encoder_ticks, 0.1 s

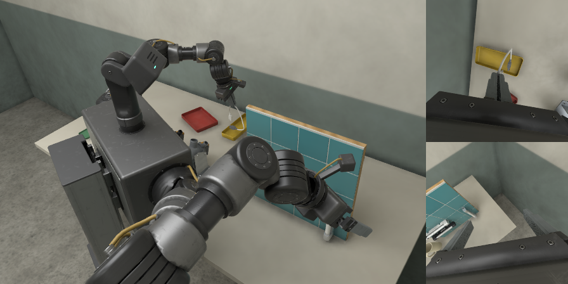R joints 46 137 -13 142 -51 19 -33, 314 -481 492, 67 -10 -73, -13 -99 1, 110. L joints 95 50 -99 86 -74 -11 -126, 619 438 180, 30 10 -95, -90 -32 -31, 3. Torso joints 773. Base. Camera -128 -815 1081, 35 71 -61, 86 -51 -9
2577,3610,1896,3667,1462,2259,1673,110,3124,2617,919,3023,1210,1919,618,3,773,0,0,2048

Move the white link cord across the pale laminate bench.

2577,3610,1896,3667,1462,2259,1673,110,3223,2614,846,3110,1210,1948,700,0,772,0,0,2048
